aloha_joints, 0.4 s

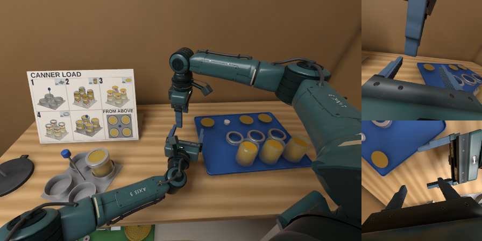R joints 85 45 -85 84 86 -91 -9, 527 -266 156, -1 0 -100, -74 68 0, 80. L joints 55 -12 -102 65 -48 -47 -67, 493 -271 113, 76 -65 1, -65 -76 0, 94. Torso joints 468. Base. Head -27 40. Camera 105 -39 545, 68 -35 -65, -46 -89 0
[0.954, -0.205, -1.772, 1.132, -0.832, -0.815, -1.166, 0.85, 1.480, 0.791, -1.492, 1.463, 1.508, -1.588, -0.158, 0.73, 0.468, 0.000, 0.000, 0.000, -0.478, 0.704]

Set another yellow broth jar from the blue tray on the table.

[0.955, -0.205, -1.772, 1.133, -0.831, -0.816, -1.167, 0.85, 1.449, 1.114, -1.467, 1.743, 1.518, -1.586, -0.896, 0.73, 0.468, 0.000, 0.000, 0.000, -0.476, 0.704]
